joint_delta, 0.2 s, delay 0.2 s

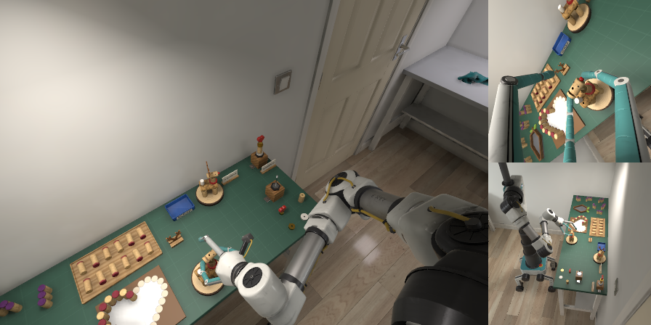R joints 42 32 -100 130 -10 -100 -81, 456 -29 168, 73 -2 -68, -68 3 -73, 63, tips 0 -42 199, 31 17 200, -30 19 200. Torso joints 510. Base. Camera 163 111 940, 46 -46 -76, -70 -71 0

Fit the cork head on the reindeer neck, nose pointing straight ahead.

R486501493483471513524485t500500500i492498499m507499499
